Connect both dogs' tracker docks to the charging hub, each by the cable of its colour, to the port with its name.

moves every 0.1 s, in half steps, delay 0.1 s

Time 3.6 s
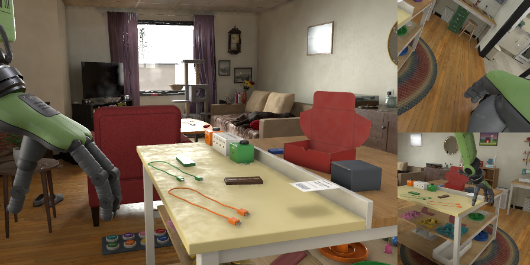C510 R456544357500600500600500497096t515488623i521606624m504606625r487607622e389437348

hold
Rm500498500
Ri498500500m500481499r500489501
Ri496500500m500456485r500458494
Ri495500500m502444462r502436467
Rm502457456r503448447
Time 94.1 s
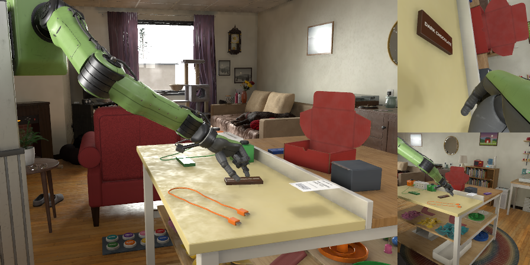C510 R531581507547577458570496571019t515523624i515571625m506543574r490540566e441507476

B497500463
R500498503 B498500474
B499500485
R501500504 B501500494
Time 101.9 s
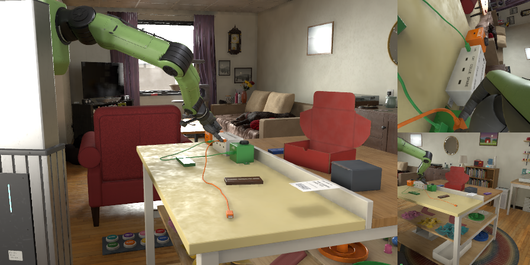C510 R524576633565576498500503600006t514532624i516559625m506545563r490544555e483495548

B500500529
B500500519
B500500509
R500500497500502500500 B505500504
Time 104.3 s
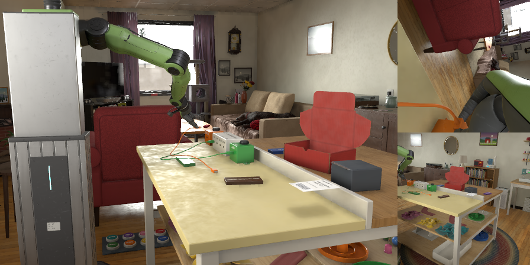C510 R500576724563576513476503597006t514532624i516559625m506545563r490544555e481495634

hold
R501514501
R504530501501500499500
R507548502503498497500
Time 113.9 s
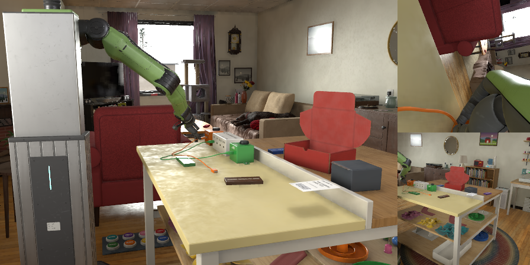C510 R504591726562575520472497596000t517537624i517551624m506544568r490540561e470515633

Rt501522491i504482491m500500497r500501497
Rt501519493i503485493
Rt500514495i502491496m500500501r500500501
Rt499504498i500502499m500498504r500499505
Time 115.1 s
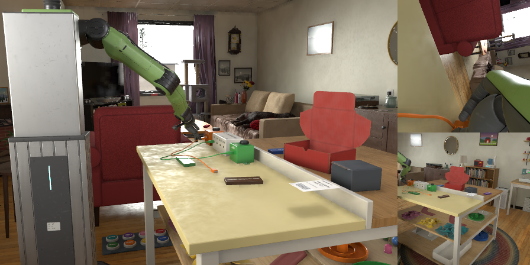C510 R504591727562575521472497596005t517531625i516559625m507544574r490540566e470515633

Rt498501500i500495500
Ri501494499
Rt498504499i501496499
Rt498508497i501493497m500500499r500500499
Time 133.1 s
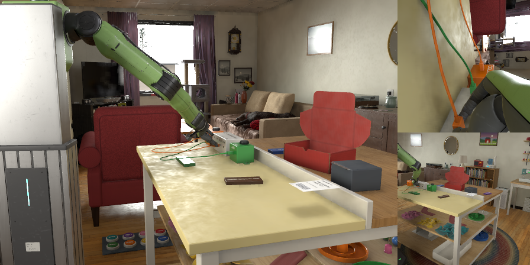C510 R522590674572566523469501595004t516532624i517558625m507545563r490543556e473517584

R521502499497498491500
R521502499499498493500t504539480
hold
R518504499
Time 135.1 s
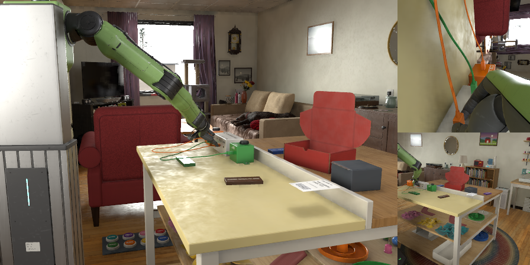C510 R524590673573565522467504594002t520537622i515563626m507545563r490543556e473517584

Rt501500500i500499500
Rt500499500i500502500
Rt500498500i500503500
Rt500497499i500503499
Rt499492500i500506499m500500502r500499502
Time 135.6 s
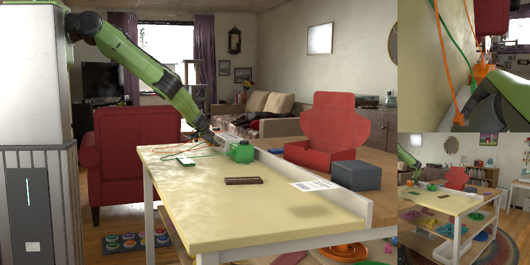C510 R524590673573565522468504594006t520535623i515566626m507545563r490543556e473517584

Rt497490501m500500504r500498506
Rt496492502i500503500m500500506r500497507
Rt497495502m499500506r500498506
Rt498498501m499500506r500499505
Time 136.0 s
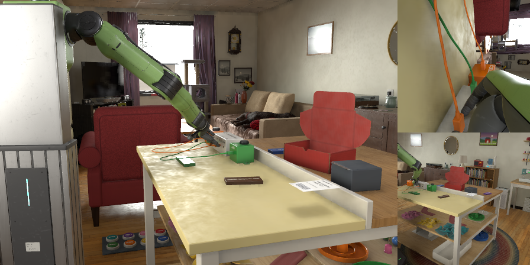C510 R524590673573565522468504595017t517526623i515571625m507545567r490541561e473517584

R496494499m500499504r500500503
R490484498497498500500m500499504
R485472495494496500500m500500502
R477460494494494500500m500500502
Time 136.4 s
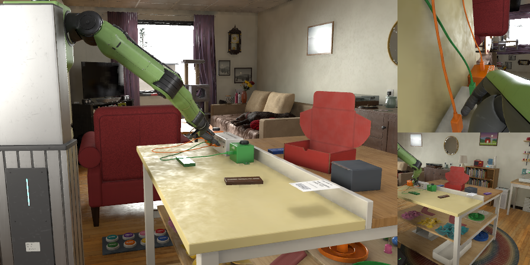C510 R523588673573565522467505594019t515524624i515571626m506544573r490540565e474515583

R470452498492494500500t500491500i500507500
R460446508493496498500i500508500
R452442519496498499500
R446440527499500496500
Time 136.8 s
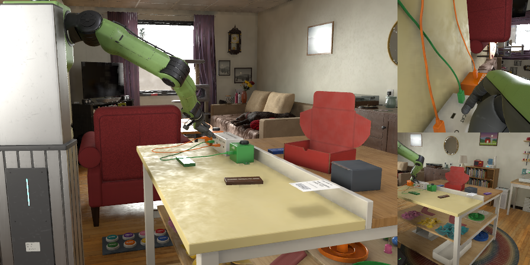C510 R517578673572566521464510593027t515518624i515576626m506544575r490540566e481503581

R443438533500500494500
R441438534503500494500
R449444530506500494500
R460456522504500496500
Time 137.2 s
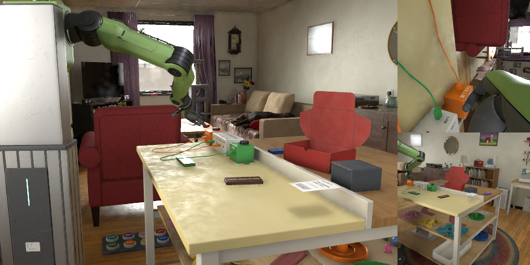C510 R504565680574563522464511593032t515515624i515579626m506544575r490540566e485496584

R474472514503500497500
hold
hold
hold
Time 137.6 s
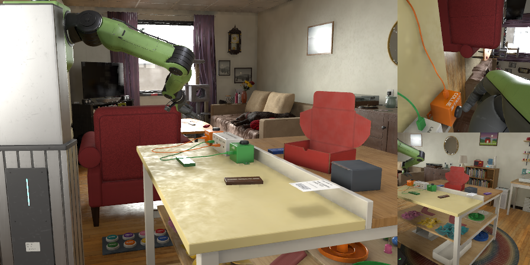C510 R499559683576561523464510593032t515515624i515579626m506544575r490540566e485495585

hold
hold
R499500501
hold
hold
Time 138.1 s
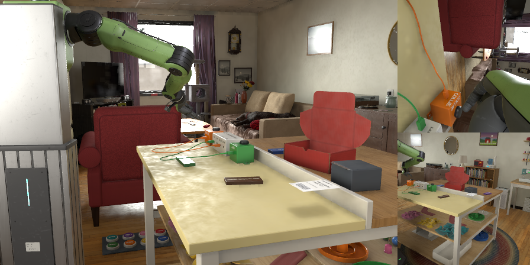C510 R499559684576561523464510593032t515515624i515579626m506544575r490540566e485495585

hold
hold
hold
hold
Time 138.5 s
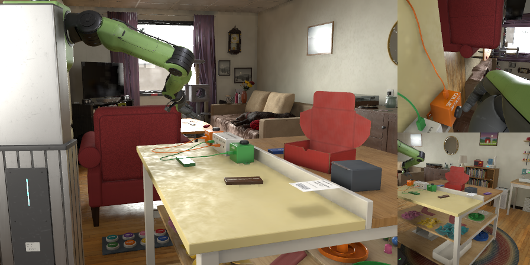C510 R499559684576561523464510593032t515515624i515579626m506544575r490540566e485495585

hold
hold
hold
hold
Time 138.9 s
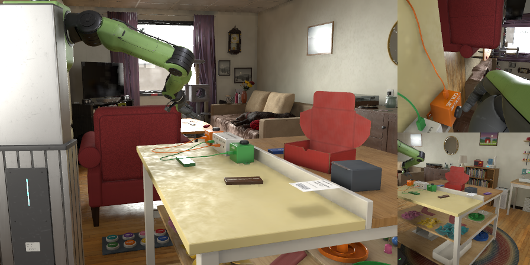C510 R499559684576561523464510593032t515515624i515579626m506544575r490540566e485495585

done
